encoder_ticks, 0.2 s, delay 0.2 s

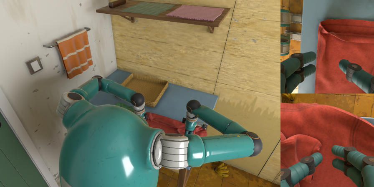R joints 62 61 -61 115 -108 85 59, 408 -206 844, 5 1 -100, -99 -11 -5, 14, tips 0 -16 145, 12 15 146, -12 15 146. L joints 75 40 -72 128 -113 93 107, 314 54 871, 10 -1 -99, 99 11 10, 36, tips 0 27 145, 12 -26 146, -12 -26 147. Torso joints 478. Base. Camera -355 -358 1718, 68 42 -60, 50 -87 -4
2755,2740,1352,3356,816,3015,2722,14,0,-16,145,12,15,146,-12,15,146,2898,2503,1229,3503,765,3111,3267,36,0,27,145,12,-26,146,-12,-26,147,478,0,0,2048

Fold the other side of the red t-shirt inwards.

2764,2757,1366,3384,838,3032,2734,16,0,-16,145,12,16,146,-12,16,146,2887,2497,1223,3512,762,3111,3279,36,0,26,145,12,-25,146,-12,-26,147,478,0,0,2048
